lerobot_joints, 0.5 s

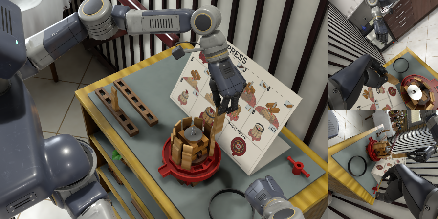R joints 87 84 -72 73 124 -86 -115, 466 -460 237, 57 1 -82, -2 100 0, 29, tips 15 16 125, 15 77 125, 6 43 74, -10 41 66, -21 39 60. L joints -17 108 -94 32 128 -76 -43, 516 -206 320, 0 1 -100, 4 100 1, 2, tips 14 -37 124, 21 -54 126, 4 -54 125, -10 -43 56, -22 -42 51. Torso joints 601. Base. Camera -27 -725 1143, 38 55 -75, 82 -57 0
{"right_j1.pos": 86.7, "right_j2.pos": 84.1, "right_j3.pos": -71.6, "right_j4.pos": 72.5, "right_j5.pos": 124.0, "right_j6.pos": -86.3, "right_j7.pos": -115.2, "right_grip.pos": 30, "right_thumb_x.pos": 15.0, "right_thumb_y.pos": 16.5, "right_thumb_z.pos": 124.6, "right_index_x.pos": 15.2, "right_index_y.pos": 77.0, "right_index_z.pos": 125.4, "right_middle_x.pos": 6.4, "right_middle_y.pos": 43.4, "right_middle_z.pos": 74.0, "right_ring_x.pos": -9.9, "right_ring_y.pos": 40.7, "right_ring_z.pos": 65.6, "right_little_x.pos": -21.3, "right_little_y.pos": 38.5, "right_little_z.pos": 59.8, "left_j1.pos": -17.2, "left_j2.pos": 108.1, "left_j3.pos": -94.4, "left_j4.pos": 31.6, "left_j5.pos": 128.2, "left_j6.pos": -75.7, "left_j7.pos": -43.0, "left_grip.pos": 2, "left_thumb_x.pos": 13.8, "left_thumb_y.pos": -37.0, "left_thumb_z.pos": 123.9, "left_index_x.pos": 20.9, "left_index_y.pos": -53.5, "left_index_z.pos": 126.4, "left_middle_x.pos": 4.1, "left_middle_y.pos": -53.7, "left_middle_z.pos": 125.1, "left_ring_x.pos": -9.9, "left_ring_y.pos": -43.3, "left_ring_z.pos": 55.6, "left_little_x.pos": -21.7, "left_little_y.pos": -41.7, "left_little_z.pos": 50.8, "t1.pos": 600.6, "forward.pos": 0.0, "left.pos": 0.0, "turn_left.pos": 0.0}

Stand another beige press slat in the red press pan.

{"right_j1.pos": 86.7, "right_j2.pos": 84.0, "right_j3.pos": -71.6, "right_j4.pos": 72.6, "right_j5.pos": 124.0, "right_j6.pos": -86.3, "right_j7.pos": -115.3, "right_grip.pos": 30, "right_thumb_x.pos": 14.9, "right_thumb_y.pos": 16.5, "right_thumb_z.pos": 124.7, "right_index_x.pos": 15.2, "right_index_y.pos": 76.4, "right_index_z.pos": 125.4, "right_middle_x.pos": 6.4, "right_middle_y.pos": 43.7, "right_middle_z.pos": 73.5, "right_ring_x.pos": -10.0, "right_ring_y.pos": 40.7, "right_ring_z.pos": 64.7, "right_little_x.pos": -21.1, "right_little_y.pos": 38.4, "right_little_z.pos": 59.8, "left_j1.pos": -13.7, "left_j2.pos": 103.0, "left_j3.pos": -103.1, "left_j4.pos": 48.3, "left_j5.pos": 120.0, "left_j6.pos": -53.9, "left_j7.pos": -20.2, "left_grip.pos": 0, "left_thumb_x.pos": 18.1, "left_thumb_y.pos": -65.9, "left_thumb_z.pos": 111.0, "left_index_x.pos": 19.4, "left_index_y.pos": -34.7, "left_index_z.pos": 118.3, "left_middle_x.pos": 4.9, "left_middle_y.pos": -41.0, "left_middle_z.pos": 118.2, "left_ring_x.pos": -10.1, "left_ring_y.pos": -42.7, "left_ring_z.pos": 55.7, "left_little_x.pos": -21.4, "left_little_y.pos": -41.7, "left_little_z.pos": 50.8, "t1.pos": 601.4, "forward.pos": -0.2, "left.pos": 0.1, "turn_left.pos": 0.0}
